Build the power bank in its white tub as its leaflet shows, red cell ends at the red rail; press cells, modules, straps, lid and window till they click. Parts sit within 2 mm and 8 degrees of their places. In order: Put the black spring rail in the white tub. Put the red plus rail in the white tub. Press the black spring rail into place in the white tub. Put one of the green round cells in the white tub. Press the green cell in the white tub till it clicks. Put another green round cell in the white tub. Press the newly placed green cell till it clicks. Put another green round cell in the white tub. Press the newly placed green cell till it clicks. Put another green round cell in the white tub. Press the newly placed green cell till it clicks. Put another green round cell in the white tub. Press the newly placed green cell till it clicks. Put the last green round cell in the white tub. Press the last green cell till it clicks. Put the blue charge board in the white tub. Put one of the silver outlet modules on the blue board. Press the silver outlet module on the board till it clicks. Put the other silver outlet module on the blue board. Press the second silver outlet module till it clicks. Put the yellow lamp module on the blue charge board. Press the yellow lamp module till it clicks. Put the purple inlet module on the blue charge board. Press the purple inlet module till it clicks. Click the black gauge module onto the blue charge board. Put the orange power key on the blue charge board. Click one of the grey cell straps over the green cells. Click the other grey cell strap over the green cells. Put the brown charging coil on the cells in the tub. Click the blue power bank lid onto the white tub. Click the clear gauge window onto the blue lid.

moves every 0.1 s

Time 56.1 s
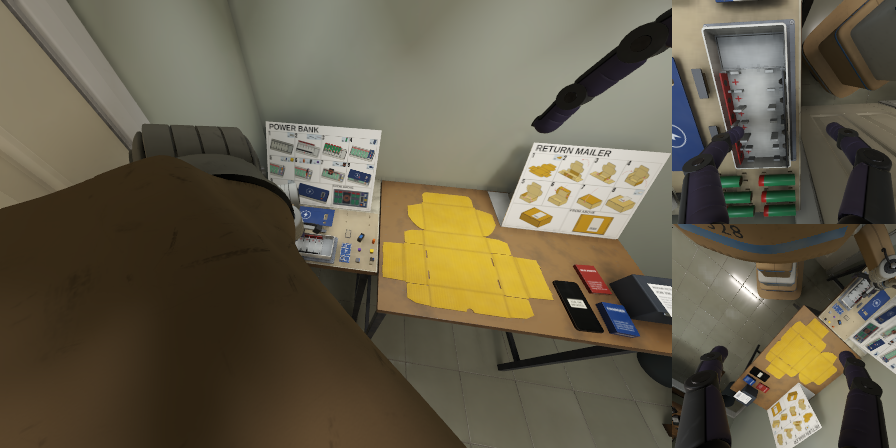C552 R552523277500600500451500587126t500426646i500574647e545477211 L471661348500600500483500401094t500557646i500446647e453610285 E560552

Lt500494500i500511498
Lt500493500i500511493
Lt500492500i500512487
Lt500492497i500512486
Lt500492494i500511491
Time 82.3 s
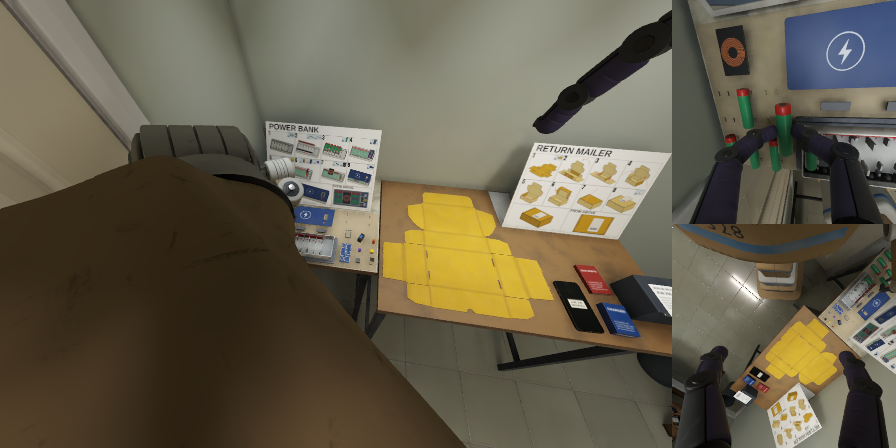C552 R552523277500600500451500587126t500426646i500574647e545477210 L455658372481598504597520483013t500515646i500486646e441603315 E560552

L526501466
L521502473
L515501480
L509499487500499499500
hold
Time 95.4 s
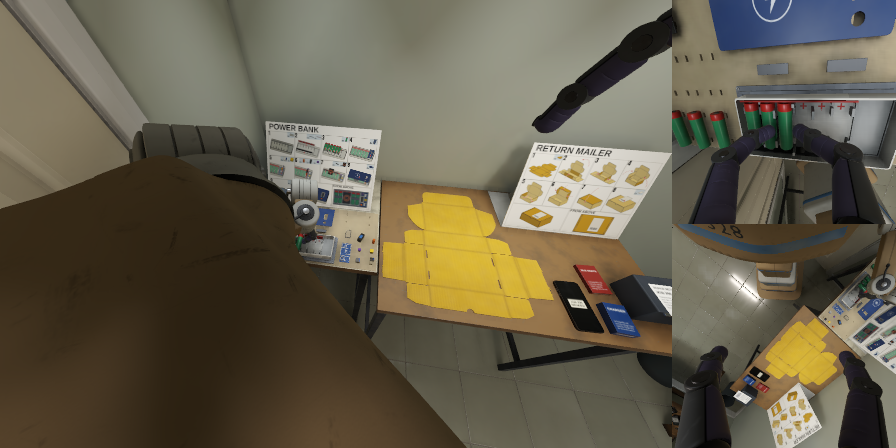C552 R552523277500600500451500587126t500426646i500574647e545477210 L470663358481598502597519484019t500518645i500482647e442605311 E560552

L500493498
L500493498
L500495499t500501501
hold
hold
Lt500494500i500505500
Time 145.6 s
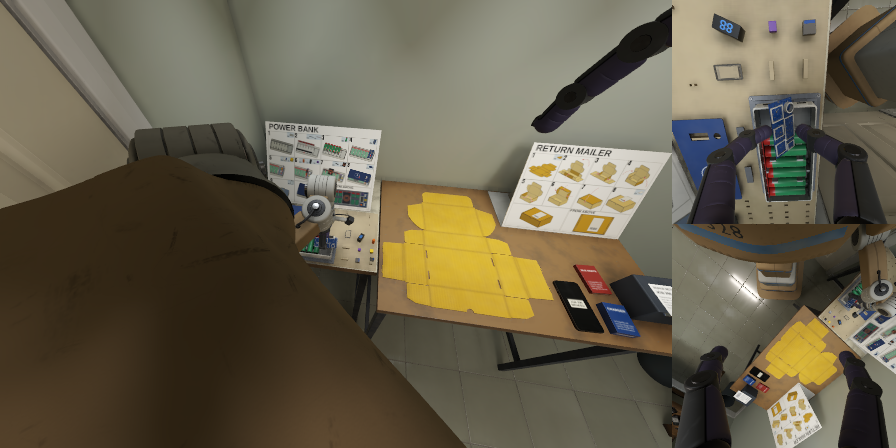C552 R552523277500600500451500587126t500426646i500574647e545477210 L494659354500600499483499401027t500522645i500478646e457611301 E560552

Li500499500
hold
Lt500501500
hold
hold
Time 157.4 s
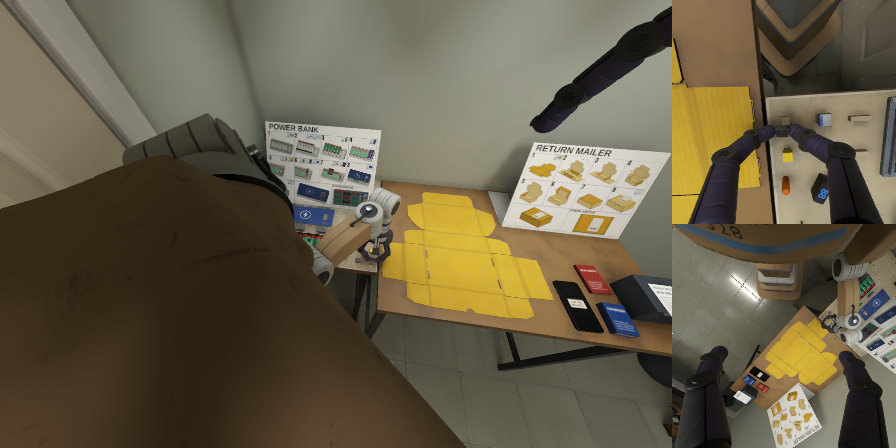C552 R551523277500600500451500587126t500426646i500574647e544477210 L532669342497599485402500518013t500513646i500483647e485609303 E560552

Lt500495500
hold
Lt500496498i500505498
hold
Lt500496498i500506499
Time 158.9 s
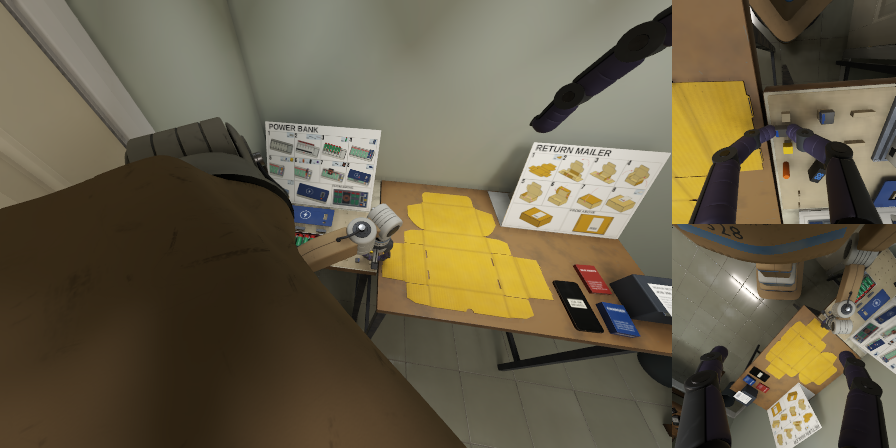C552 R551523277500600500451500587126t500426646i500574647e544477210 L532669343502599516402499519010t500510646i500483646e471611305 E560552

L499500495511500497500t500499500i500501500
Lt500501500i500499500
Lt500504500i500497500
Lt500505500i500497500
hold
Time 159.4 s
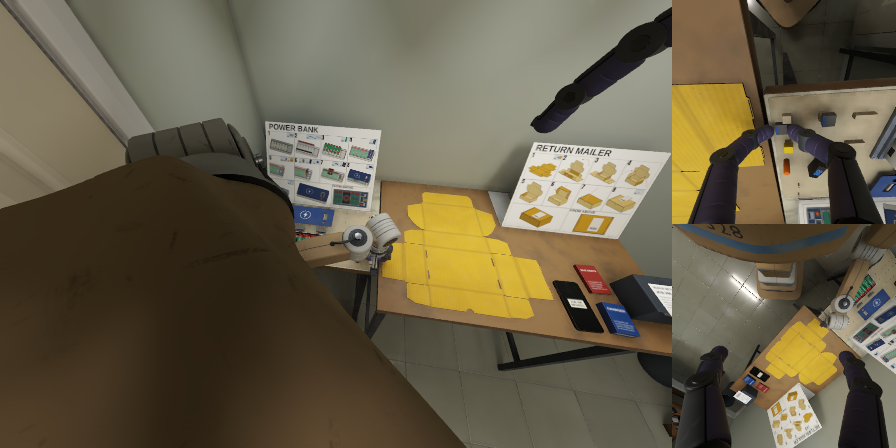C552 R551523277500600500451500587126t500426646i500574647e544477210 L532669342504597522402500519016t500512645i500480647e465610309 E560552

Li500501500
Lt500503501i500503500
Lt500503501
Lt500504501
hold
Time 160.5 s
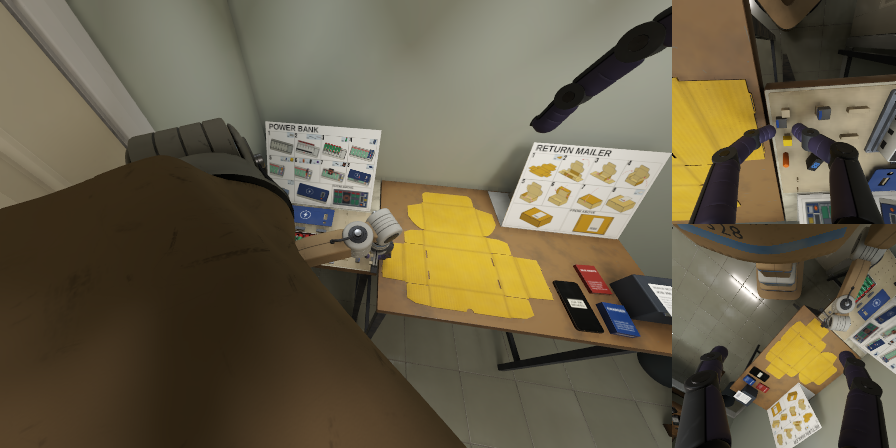C552 R551523277500600500451500587126t500426646i500574647e544477210 L533665343504598519402500519017t500517647i500483647e467611308 E560552

L503495503484500503500
L503497500487500502500t500499500
L501497499493500501500
L499498499498500501500
hold
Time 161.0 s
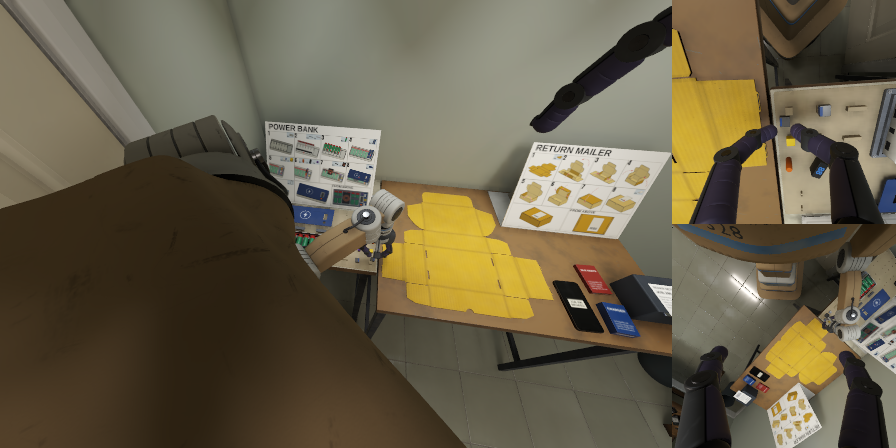C552 R551523277500600500451500587126t500426646i500574647e544477210 L533664343500600500402500519014t500516646i500485647e478611303 E560552

hold
L500498499500500500500
hold
hold
hold
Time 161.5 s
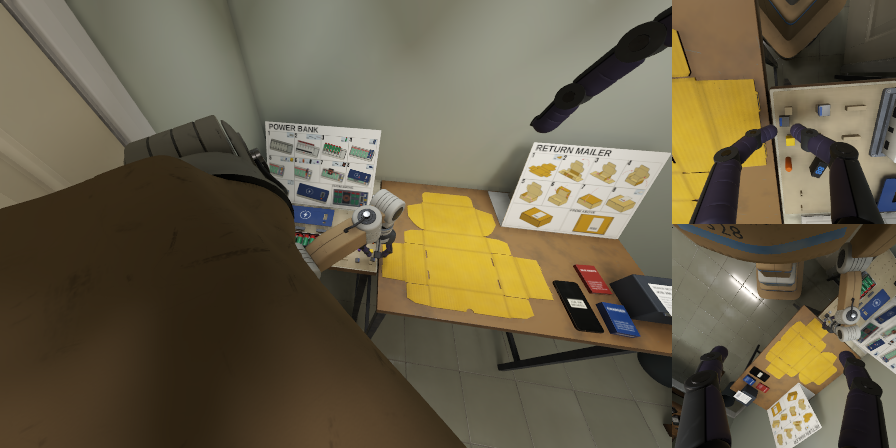C552 R551523277500600500451500587126t500426646i500574647e544477210 L533664343500600500402500519014t500516646i500485647e478611303 E560552

hold
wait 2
L500501498500498500500
L501503497500497500500
L501507498
L500509498
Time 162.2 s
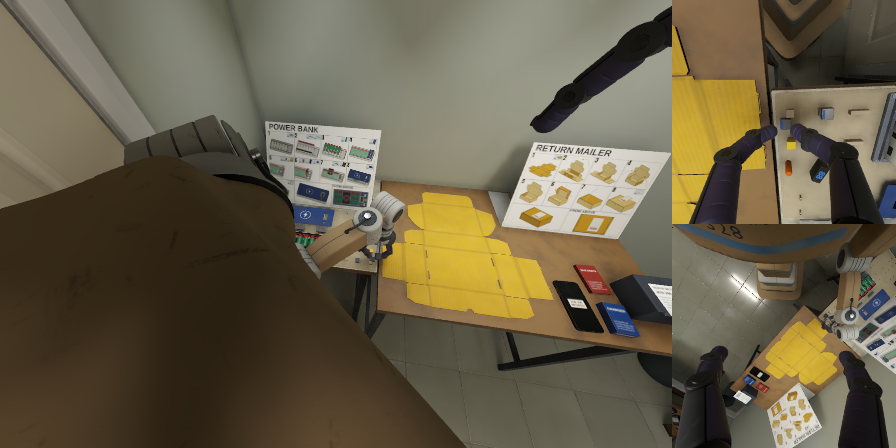C552 R551523277500600500451500587126t500426646i500574647e544477210 L534666343500600500401500516014t500516646i500485647e479611303 E560552

L499506498
hold
hold
Lt500494500i500505500
L500498499
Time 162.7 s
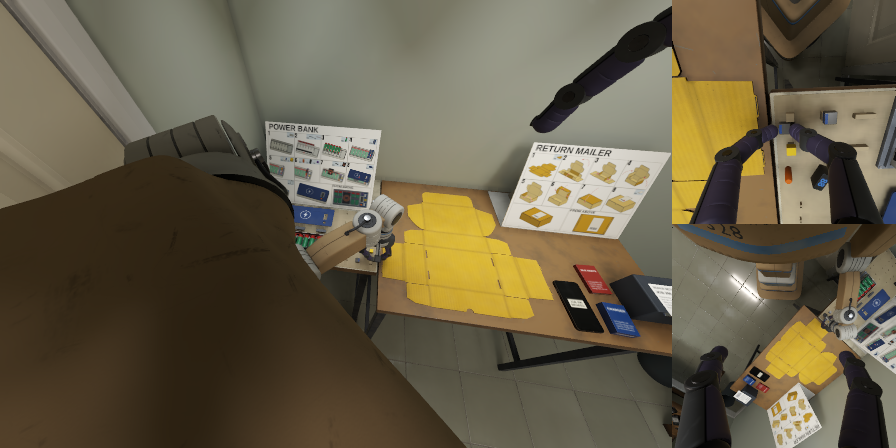C552 R551523277500600500451500587126t500426646i500574647e544477210 L534668343500600500401500516009t500512646i500487647e479611303 E560552

Lt500494500i500505500
Lt500499499i500502499
Lt500496498i500506497
hold
hold
hold
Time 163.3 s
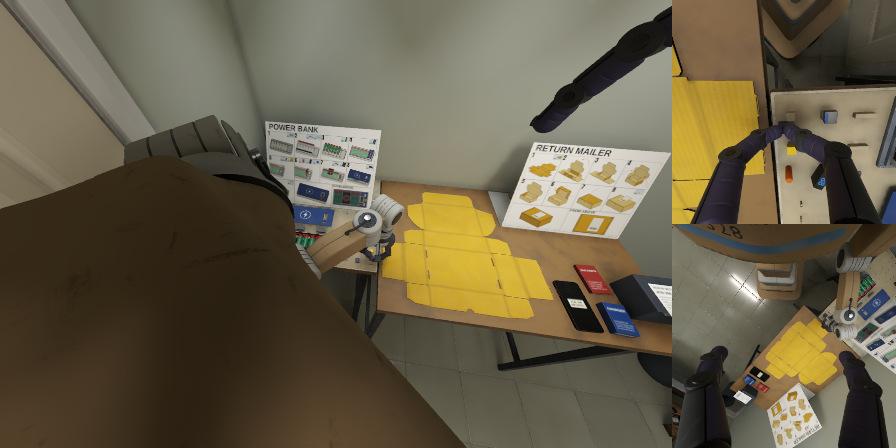C552 R551523277500600500451500587126t500426646i500574647e544477210 L534668343500600500401500516001t500508645i500491645e479611303 E560552

L499498499
hold
L500498499
Li500502500
hold
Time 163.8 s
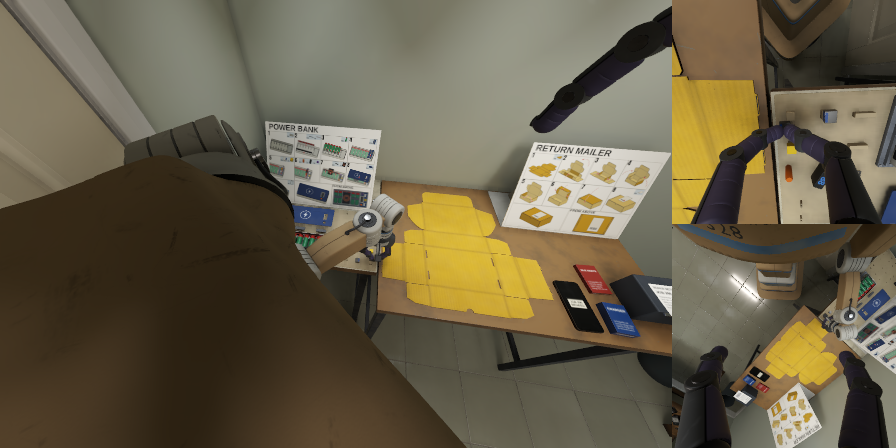C552 R551523277500600500451500587126t500426646i500574647e544477210 L534668343500600500401500516000t500508645i500492645e479611303 E560552

hold
Lt500497501i500502501
hold
Lt500499501i500503501
Lt500498499i500503499
Lt500497498i500504498
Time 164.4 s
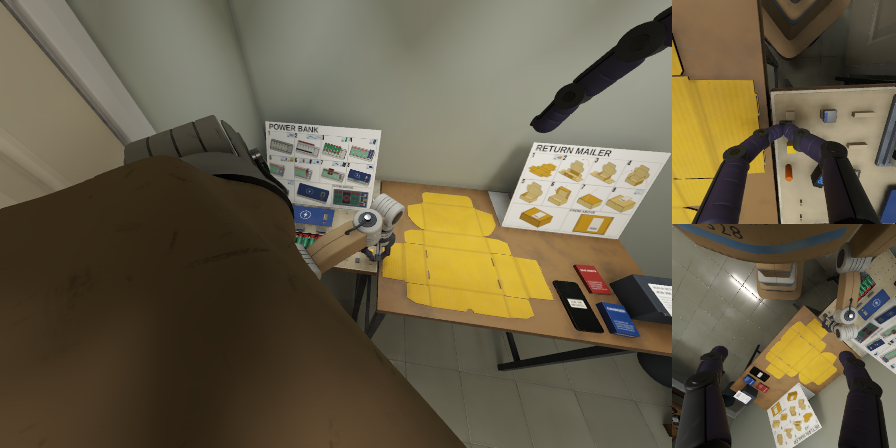C552 R551523277500600500451500587126t500426646i500574647e544477210 L534667343500600500401500516000t500507647i500493647e479611303 E560552

L499495499t500495498i500506497
L499490499
L499482498
L497476500
L485478507e493500507
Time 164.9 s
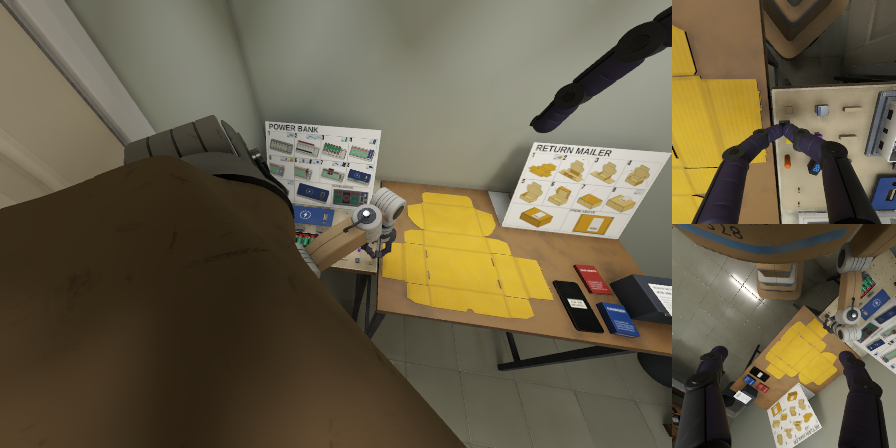C552 R551523277500600500451500587126t500426646i500574647e544477210 L533661343500600500401500516000t500507646i500492647e478611304 E560552

L471485515
L462494521
L460500522
L466502518
L473501514
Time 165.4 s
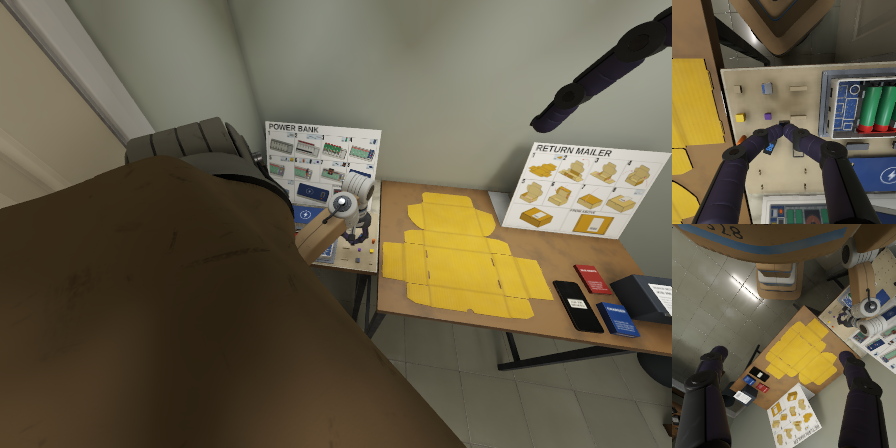C552 R551523277500600500451500587126t500426646i500574647e544477210 L515658354501600499401501516000t500507646i500492647e472611303 E560552

L481500510
L488500505
hold
L498499500
hold
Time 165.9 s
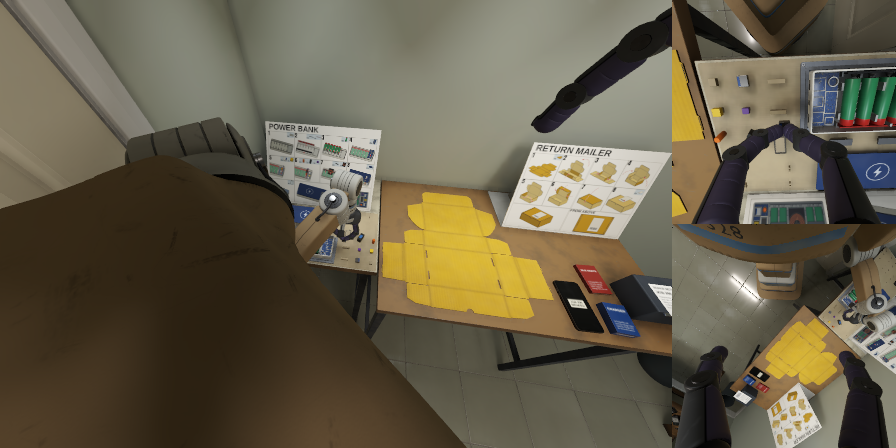C552 R552523277500600500451500587126t500426646i500574647e544477210 L509659357500600500401500516000t500507646i500492647e470611303 E560552

L500498499
hold
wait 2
L495498499
L490498500
L484499501500499500500
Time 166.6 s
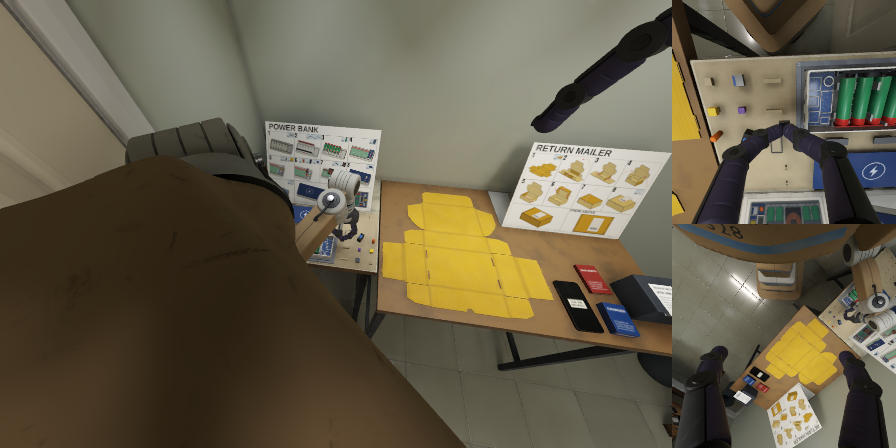C552 R551523277500600500451500587126t500426646i500574647e544477210 L507659358500600500401500516000t500507646i500492647e469611303 E560552

L479499502
L477499502
L479499501
L487500500500500500500
L496502499
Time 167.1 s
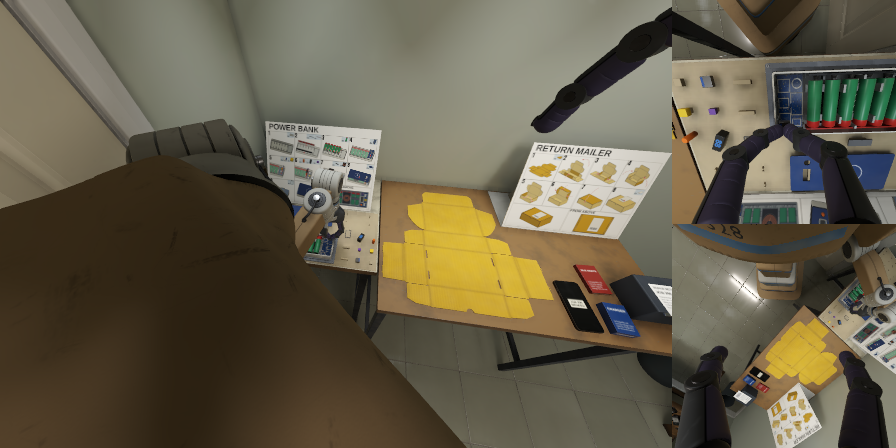C552 R552523277500600500451500587126t500426646i500574647e545477210 L497659359501600499401501515000t500507646i500492647e467612300 E560552

L500506499
L500507499
L499504498t500498498i500503498
Lt500504499i500497499
Lt500508500i500494500
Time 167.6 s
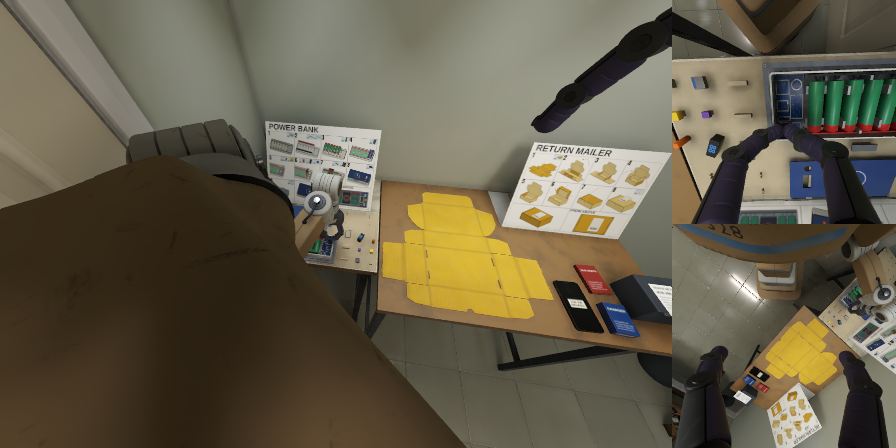C552 R552523277500600500451500587126t500426646i500574647e544477210 L497662359500600499401500515000t500507646i500492646e467612299 E560552

Li500493500
hold
hold
Lt500501500i500498501
Li500498501
hold
L500499499
Li500497502
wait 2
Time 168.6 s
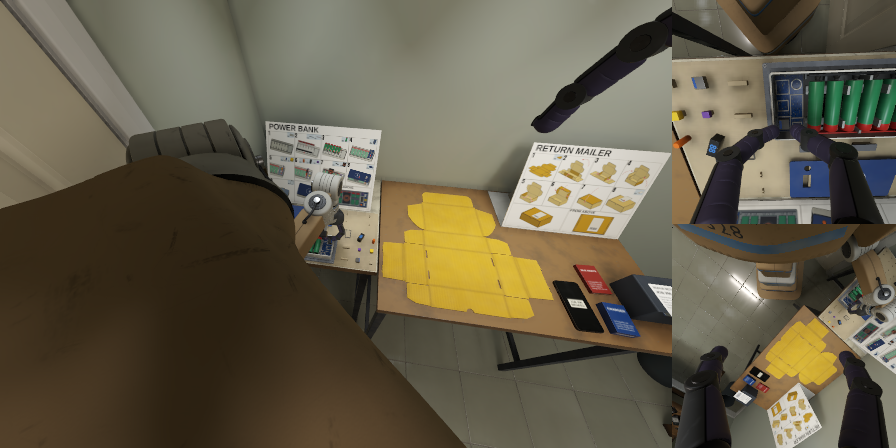C552 R552523277500600500451500587126t500426646i500574647e545477210 L497662359500600499401500515011t500515646i500487646e467612299 E560552

L500497499i500496502
L500496499500497500500t500501500i500494502
L500496500501486500500i500495501
L500497501501475500500i500498500
L500498502501469499500i500501499
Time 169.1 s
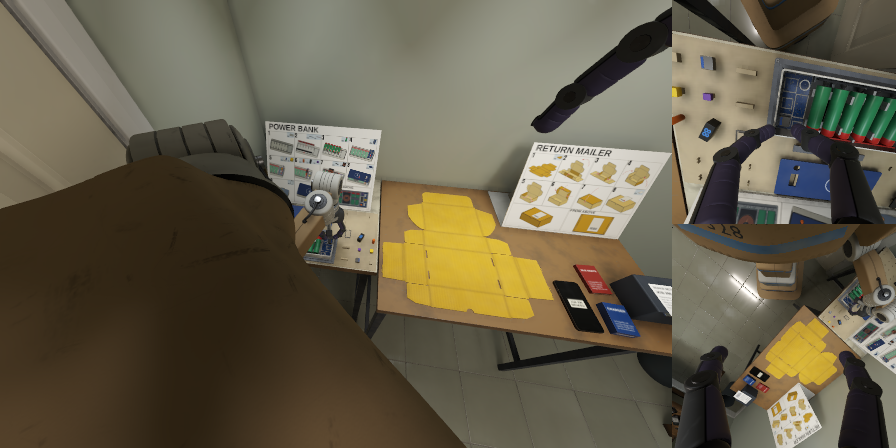C552 R552523277500600500451500587126t500426646i500574647e544477210 L497661360500600500401500489017t500516646i500482648e466612300 E560552

L500498502501466499500i500502499
L499498502501465500500
L500498502501466500500
L500498502501465499500
L500498502502465499500
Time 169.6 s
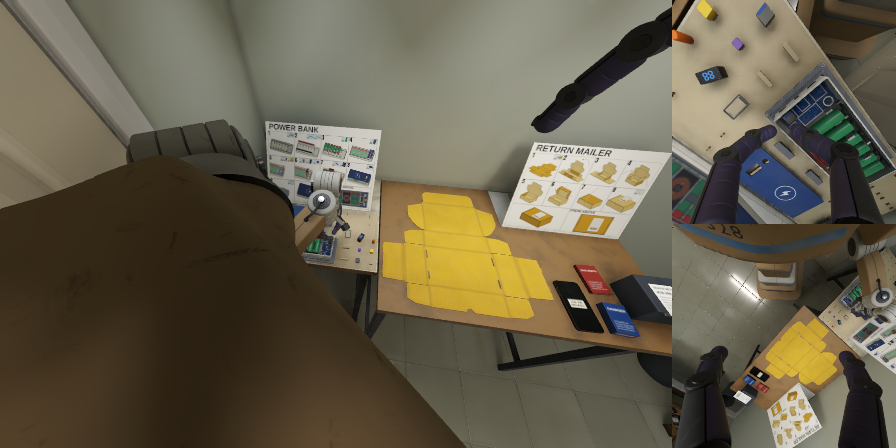C552 R552523277500600500451500587126t500426646i500574647e544477210 L497661362501600503429502430016t500516646i500484647e464611303 E560552

L500499502501465499500
L500498502501466498500
L500498502501467498500
L500499502501469498500
L500504500501481499500
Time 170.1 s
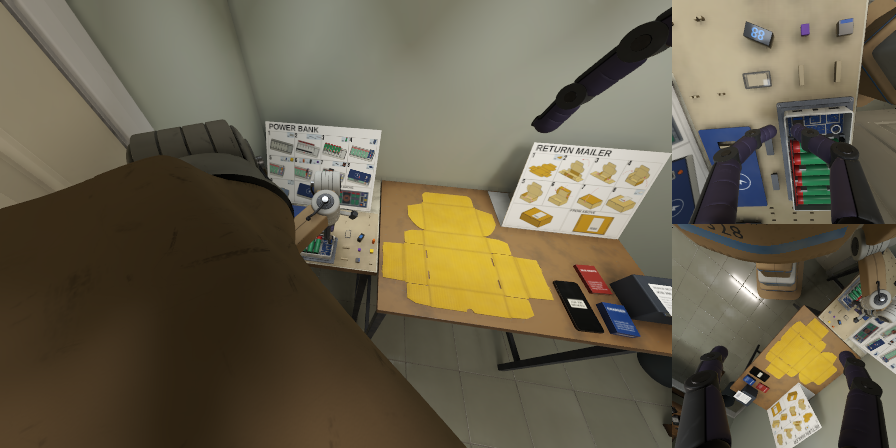C552 R552523277500600500451500587126t500426646i500574647e545477210 L498661364501600505482505402016t500516646i500484647e463611306 E560552

L500509499
L500510499
L500509498
L499509498
L500511499
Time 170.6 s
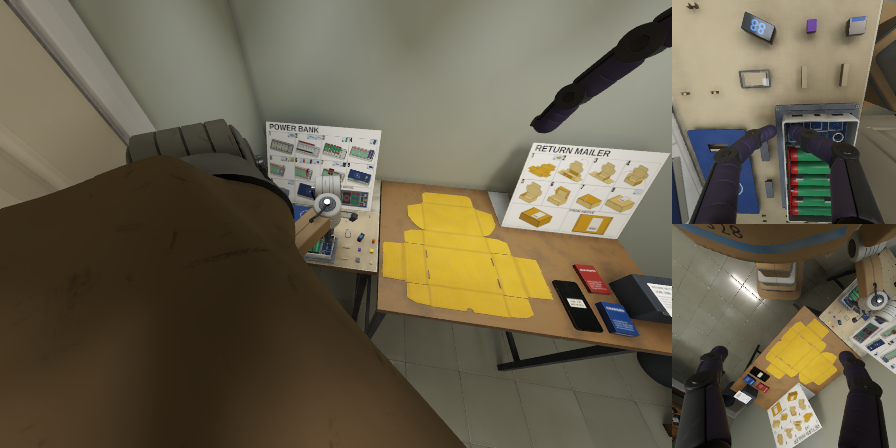C551 R552523277500600500451500587126t500426646i500574647e545477212 L498665364501600504484505401012t500513644i500484647e465611306 E560552

Lt500504502
L500510501501500500500
Lt500506504
Lt500507505
Lt500507506
Lt500508506
L500509501t500513506i500498500
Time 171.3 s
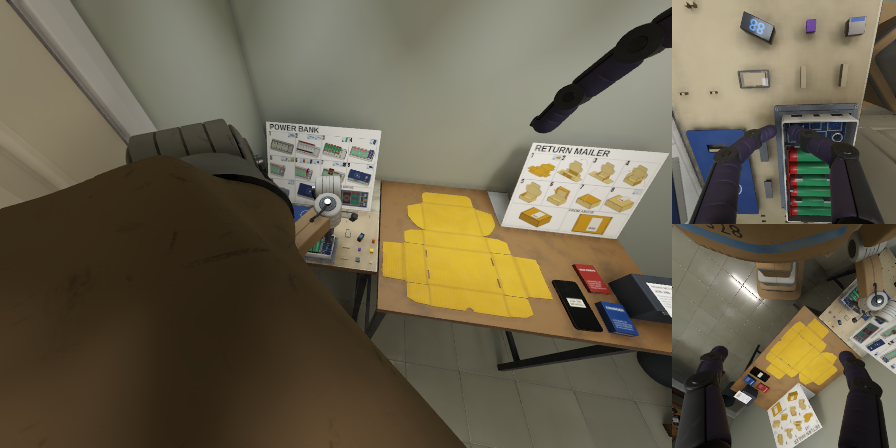C551 R552523277500600500451500587126t500426646i500574647e545478212 L498665365501600504484504401012t500513644i500484647e466611306 E560552

L500507501t500514505
L500503501t500515505
L499494500t500514505
L501486496t500505502i500502499
L513482484500500500500t500492497i500508497e487497508
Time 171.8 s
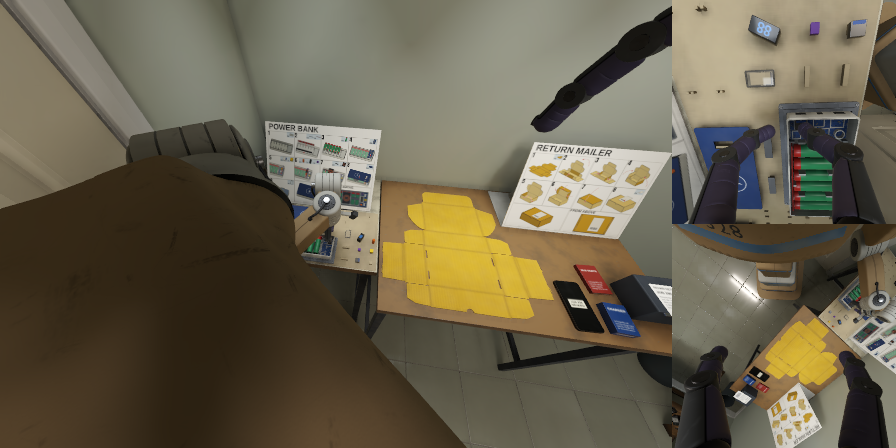C552 R552523277500600500451500587126t500426646i500574647e544477210 L498662364501600505484505401026t500525649i500482647e463611306 E560552

L526483472499500500500t500483494i500514495
L533491466498499500500t500496498i500499500
L537498464497499500500t500496499i500503500
L533501468t500503502i500494503
L527501474498500500500
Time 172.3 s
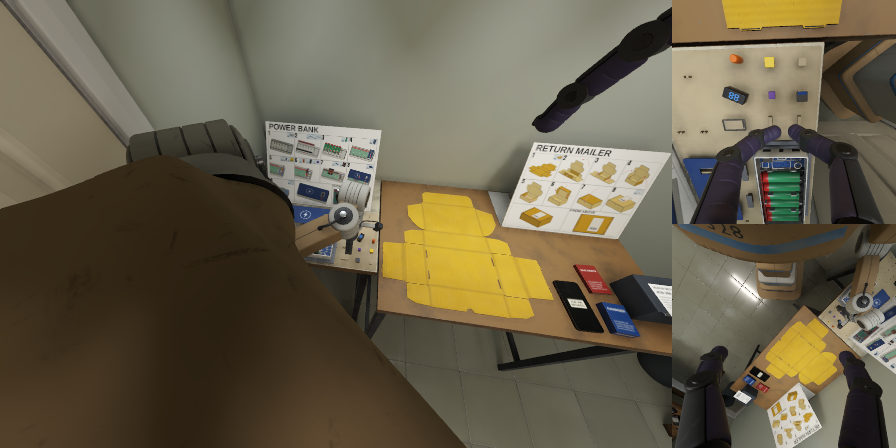C552 R552523277500600500451500587126t500426646i500574647e544477210 L514659347500600502485502401007t500513645i500489645e462610309 E560552

L519501481
L510500488499499499500
L505498493
hold
hold
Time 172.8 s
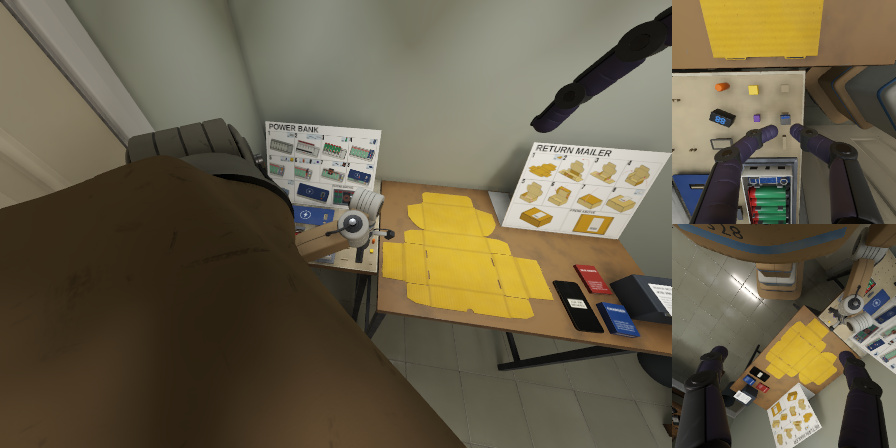C552 R551523277500600500451500587126t500426646i500574647e544477210 L520659342500600500486500401013t500515646i500485647e465610309 E560552

hold
hold
L499506499500499500500
L498513499500498500500
L498514499
L499512499
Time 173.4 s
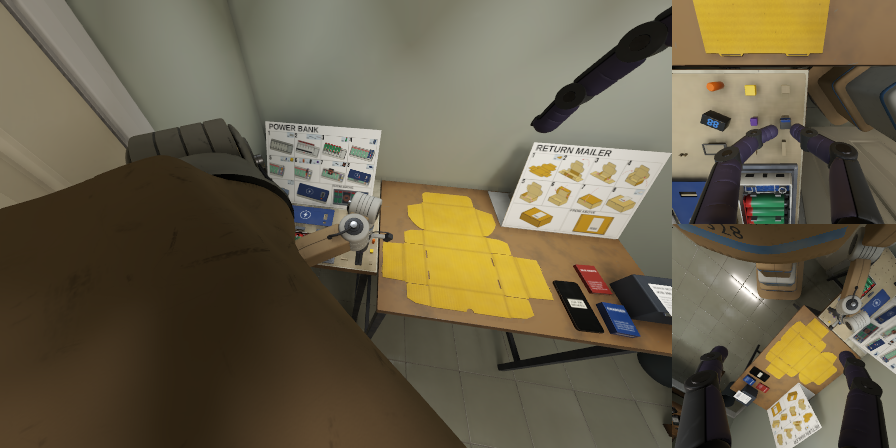C552 R551523277500600500451500587126t500426646i500574647e544477210 L520664342500600500488500401013t500515646i500485647e466611306 E560552

L500506499
L500501499
hold
Lt500499500i500505500
hold
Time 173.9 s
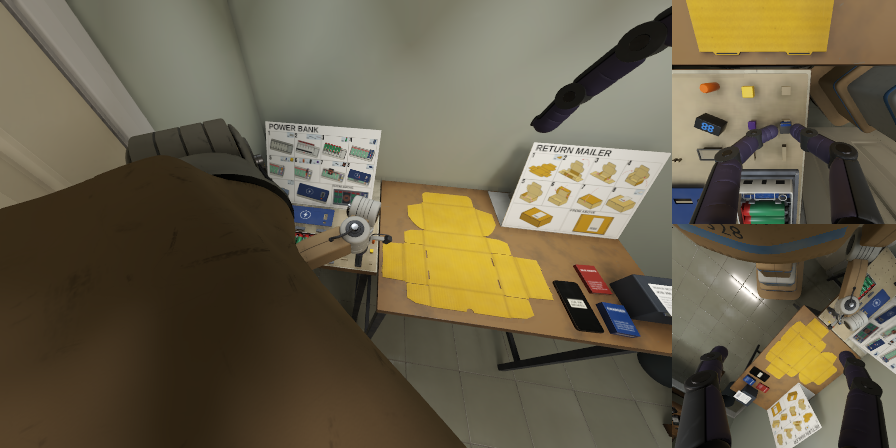C552 R551523277500600500451500587126t500426646i500574647e544477210 L520666342500600500488500401012t500515646i500486647e467611304 E560552

Li500505500
Li500506500
Li500506500
Lt500496499i500504498
Lt500495498i500504497
Lt500494498i500505497
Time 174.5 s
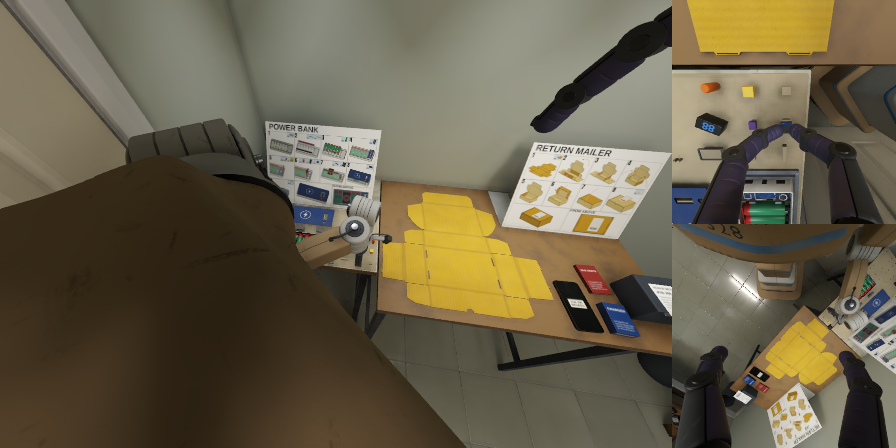C552 R551523277500600500451500587126t500426646i500574647e544477210 L520666342500600500488500401005t500513646i500492647e467611304 E560552

Li500505498
hold
hold
L499499498
L499498498
hold
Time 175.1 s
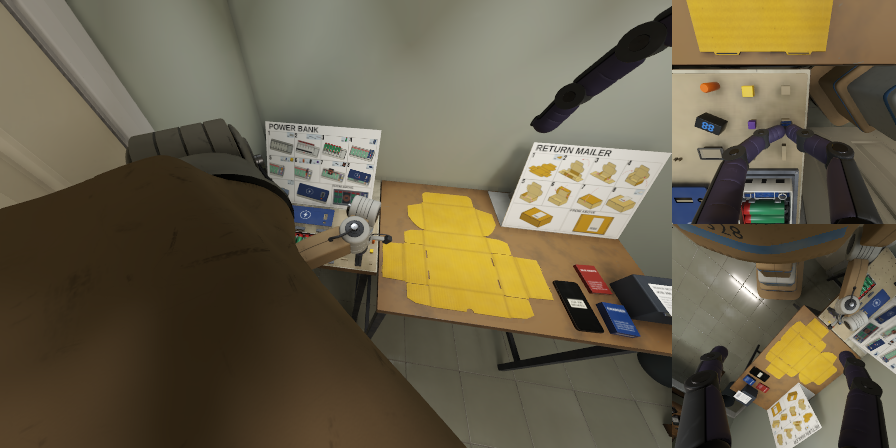C552 R551523277500600500451500587126t500426646i500574647e544477210 L520666342500600500488500401000t500510645i500494646e467611305 E560552

hold
hold
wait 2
L500495499
L500491499
L500485499
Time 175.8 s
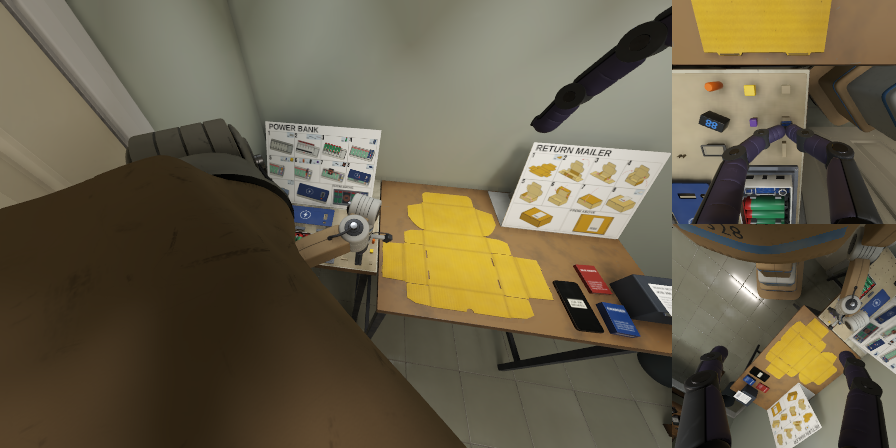C552 R551523277500600500451500587126t500426646i500574647e544477210 L520664342500600500488500401000t500510645i500494646e466611306 E560552

L497481500
L481484505500501500500
L466491509499502500500
L468496508500502500500
L478499505
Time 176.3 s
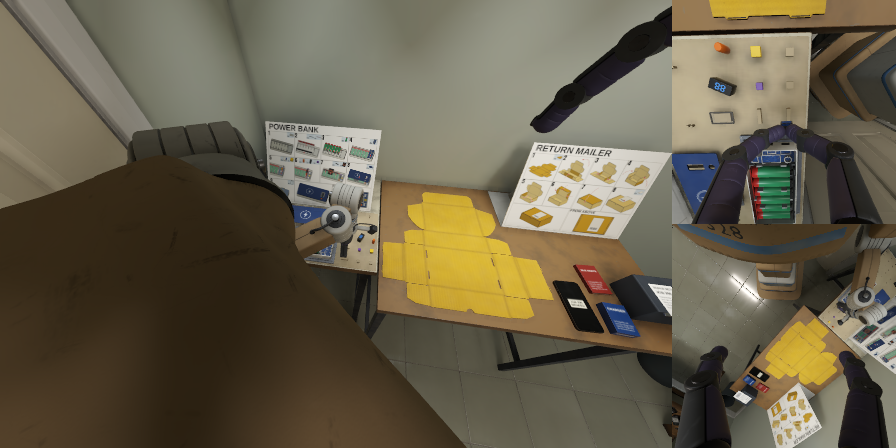C552 R551523277500600500451500587126t500426646i500574647e545477210 L508659346501600500486500401000t500510645i500494646e458610306 E560552

L490499502500501501500
hold
hold
hold
hold
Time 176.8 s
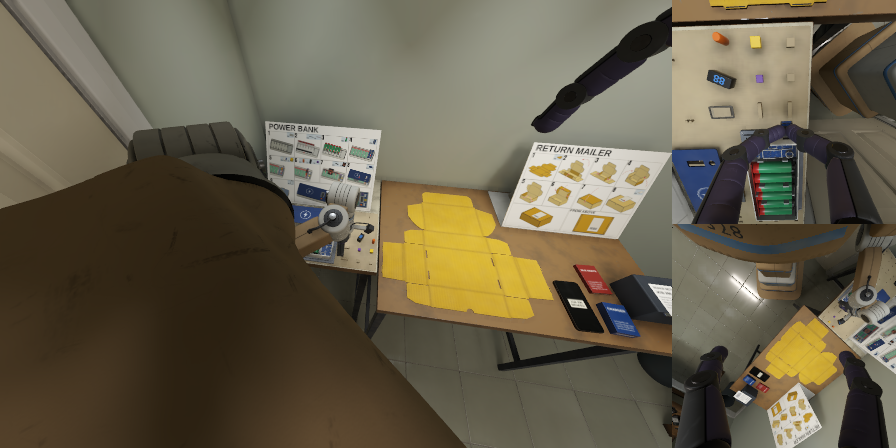C552 R552523277500600500451500587126t500426646i500574647e544477210 L507659346500600500485500401000t500510645i500494646e457610306 E560552

hold
hold
L500499499
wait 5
L495498499
L491498500
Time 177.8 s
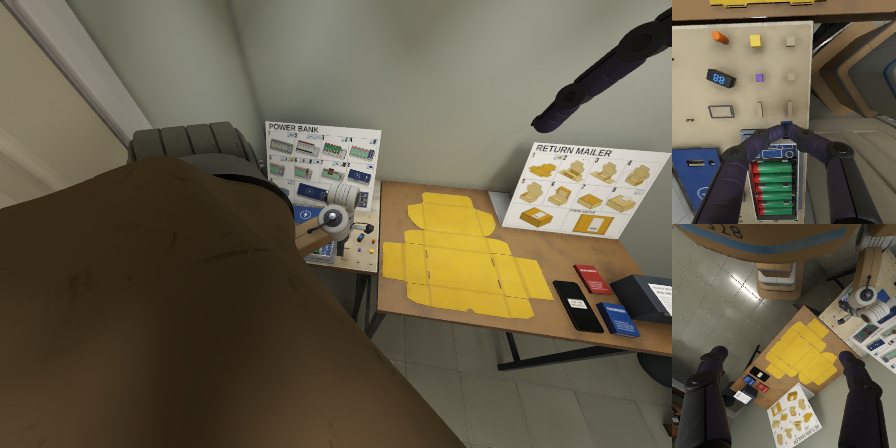C552 R552523277500600500451500587126t500426646i500574647e544477210 L506659346500600500485500401000t500510645i500494646e457610306 E560552

L485499501
L480499502
L478498502
L480499501500501501500e490498498
L488501500
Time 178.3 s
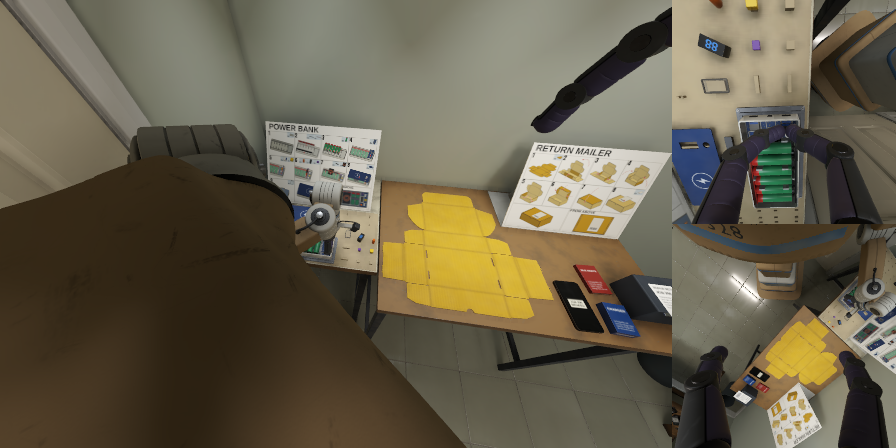C552 R552523277500600500451500587126t500426646i500574647e545477210 L496659348500600500484500401000t500510645i500494646e452610303 E560552

L496503500
L499506499
L500507498
L500504498t500501500i500500499
Lt500503501i500495501
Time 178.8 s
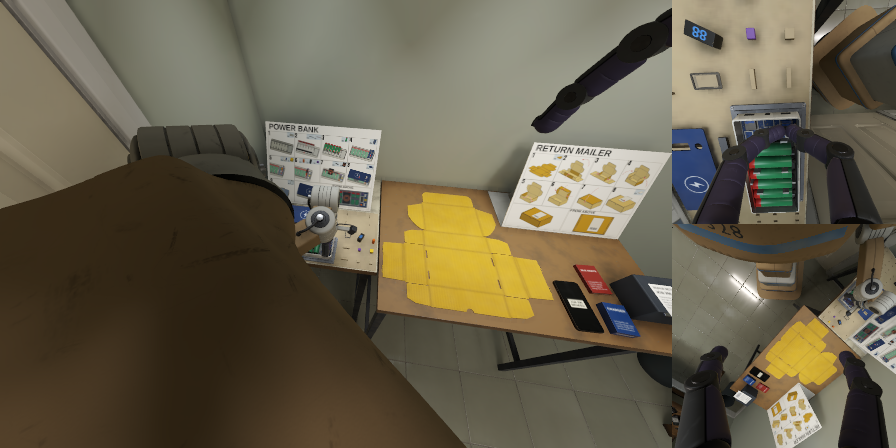C552 R552523277500600500451500587126t500426646i500574647e545477210 L495662348499600499484499401000t500510645i500494645e453610301 E560552

Lt500505501i500492501
Li500492501
hold
hold
hold
hold
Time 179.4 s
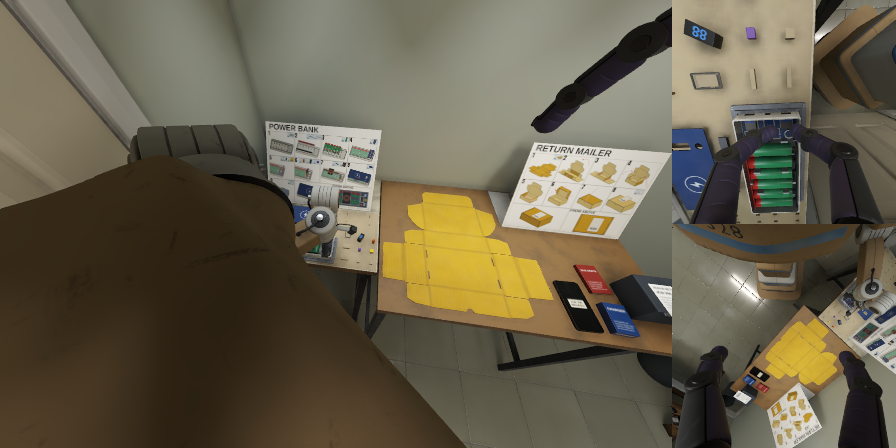C552 R552523277500600500451500587126t500426646i500574647e545477210 L495662348499600500484499401013t500515646i500485646e453610301 E560552

L500497499
L500495498t500501500i500499500
L499495495
L497497491500500499500
L497498488
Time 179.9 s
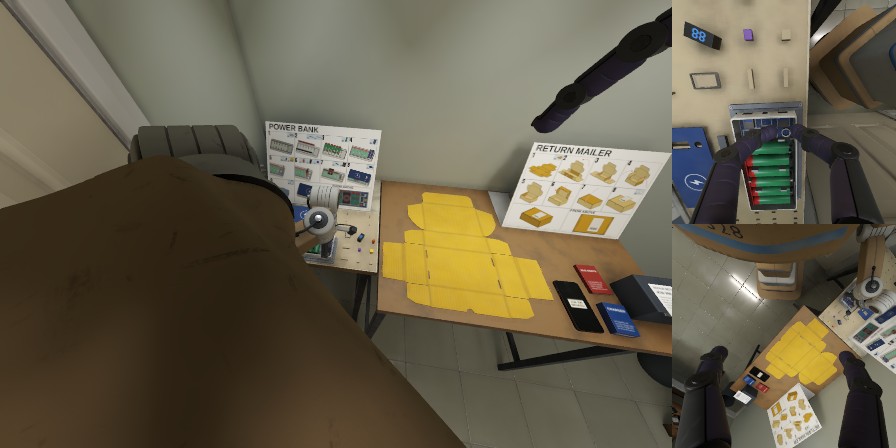C552 R552523277500600500451500587126t500426646i500574647e545477210 L495661347499600500484500401014t500516646i500485646e451610300 E560552

L498499489
L498504493
L499510497
L500511498
L500509499
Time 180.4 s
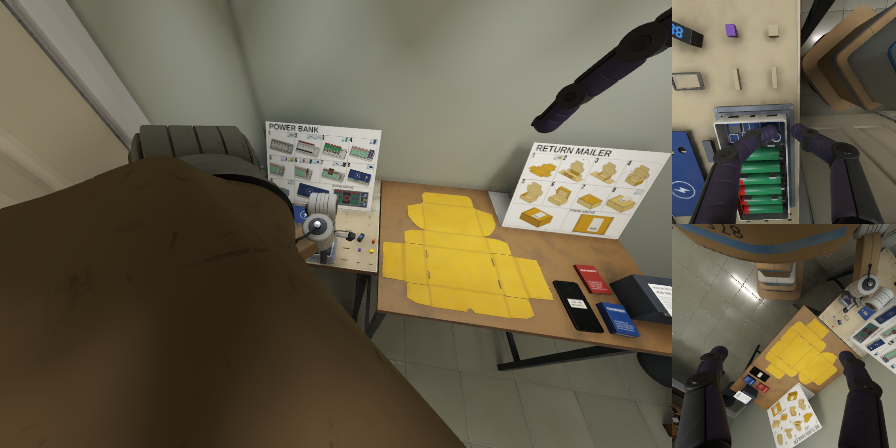C552 R552523277500600500451500587126t500426646i500574647e545477211 L494665344500600500484500401014t500516646i500485646e452610296 E560552

L500508498i500499501
L499510496
L499509496i500496504
Li500494505
Li500493507
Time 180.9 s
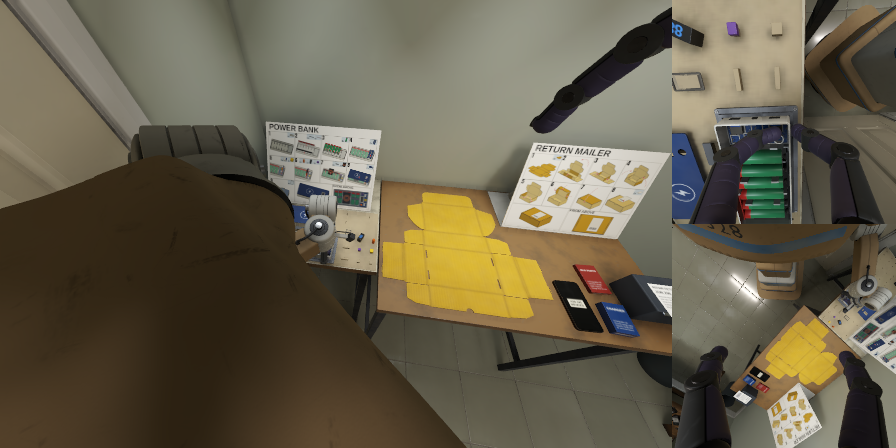C552 R552523277500600500451500587126t500426646i500574647e545477211 L494666345501600501484501401010t500516646i500489642e453610296 E560552

Li500491507
Li500490508
Li500488508
L499507495t500503500i500483508
L499504495i500481508
L499500496i500480508
L499492497t500501500i500479508
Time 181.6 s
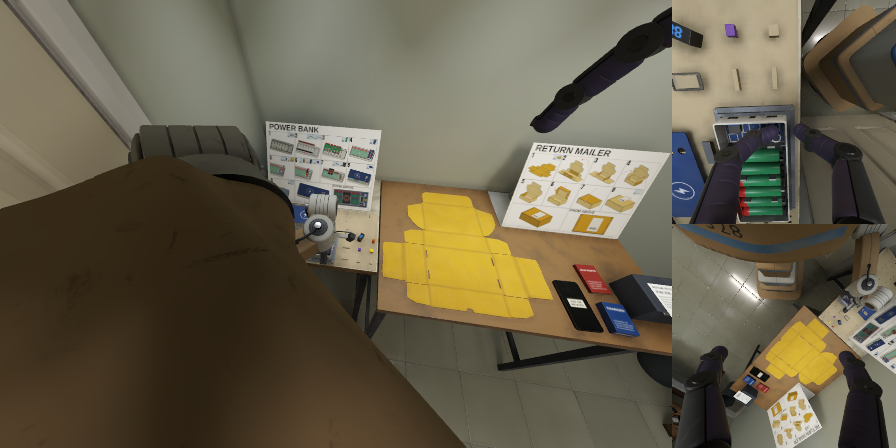C551 R552523277500600500451500587126t500426646i500574647e545478211 L494665344500600500484500401018t500519646i500484647e452610296 E560552

L502483499500498500500i500480506
L515480502500488500500i500487502
L528482503499477500500i500507497
L530490503499470500500i500512496
L528495503500466500500i500512496
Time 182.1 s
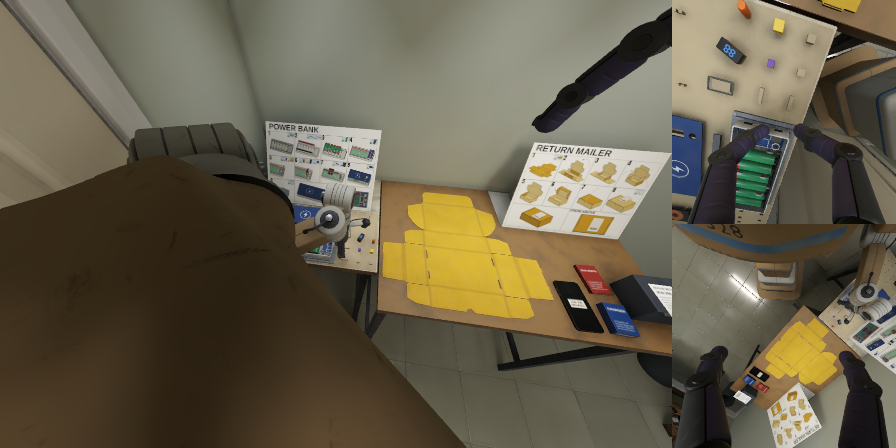C552 R552523277500600500451500587126t500426646i500574647e545477210 L506658345500600500521500402026t500519646i500477648e454609307 E560552

L528498503500464500500
L530500504500463499500
L532501504500463499500
L534501504500462499500
L534500504500463499500
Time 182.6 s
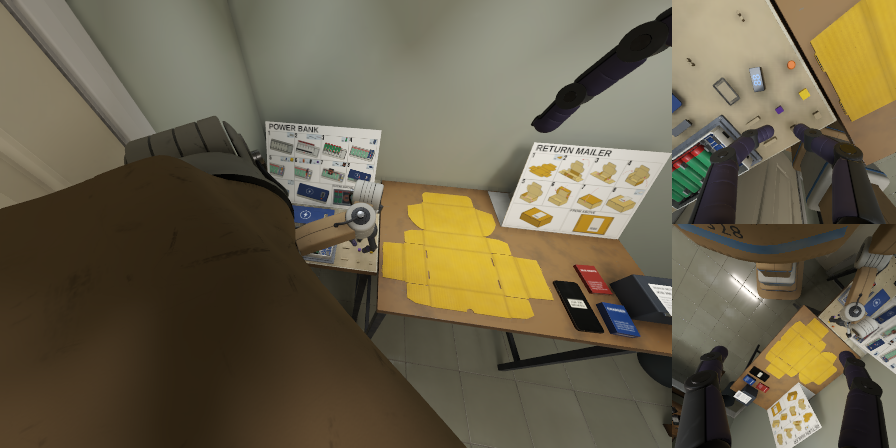C552 R552523277500600500451500587126t500426646i500574647e544477210 L523659348500600499580500440022t500519646i500481647e469609315 E560552

L532500504501465500500
L525500502501473500500
L517499501500481499500
L508499500500490499500
hold
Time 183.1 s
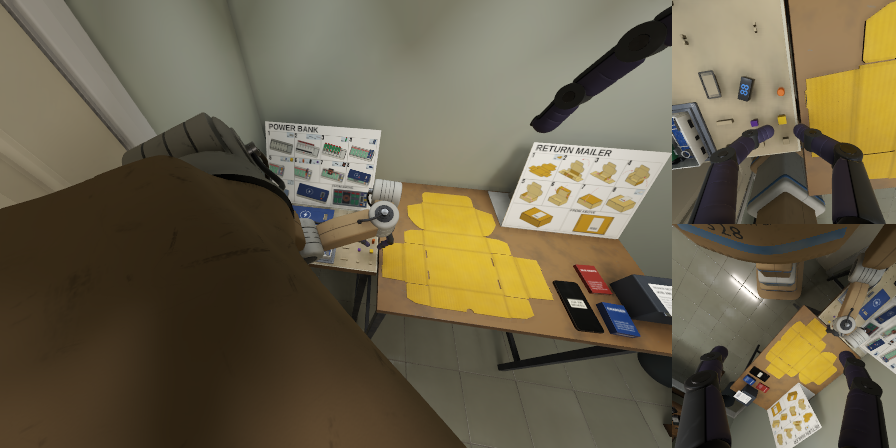C552 R551523277500600500451500587126t500426646i500574647e544477210 L533660350500600500597500474022t500519646i500481647e481607318 E560552

hold
hold
hold
L499501499500499500500
L498505499500497500500
L498509498500495500500
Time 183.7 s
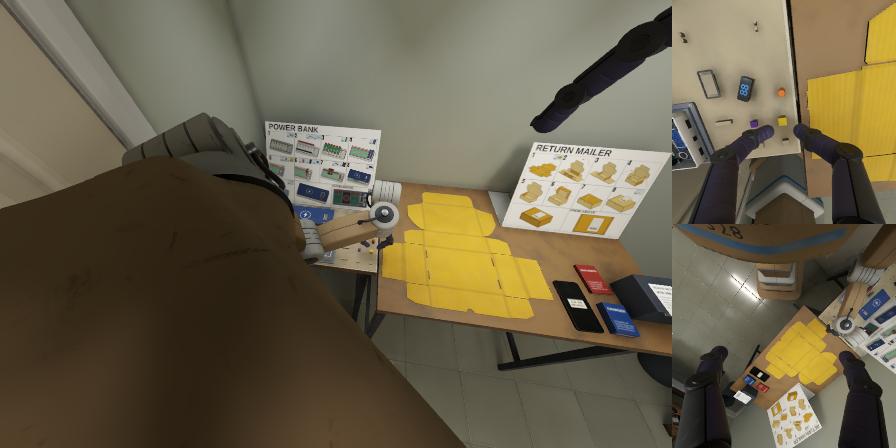C552 R551523277500600500451500587126t500426646i500574647e544477210 L533661350500600499597500476022t500519646i500481647e482607317 E560552

L497512499501494500500
L498512499
L499511499
L500506498
hold
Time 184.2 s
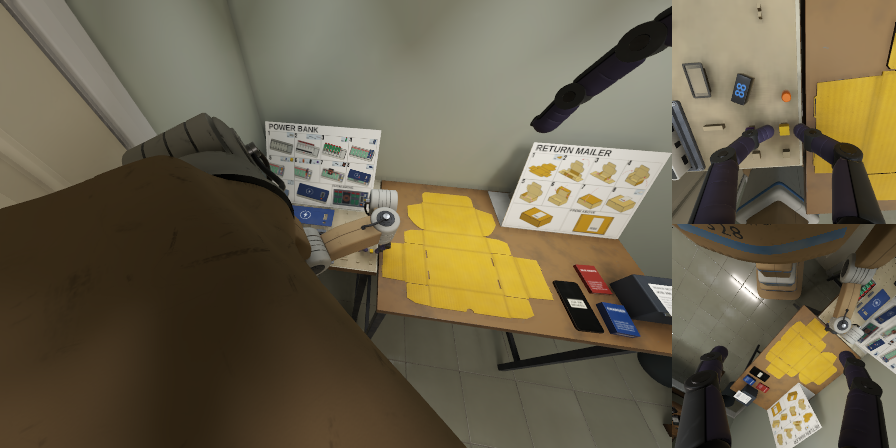C552 R551523277500600500451500587126t500426646i500574647e544477210 L533667350500600500598500481022t500519646i500481647e484608311 E560552

hold
Lt500495500i500506500
hold
Lt500495500i500506500
Lt500495500i500506500
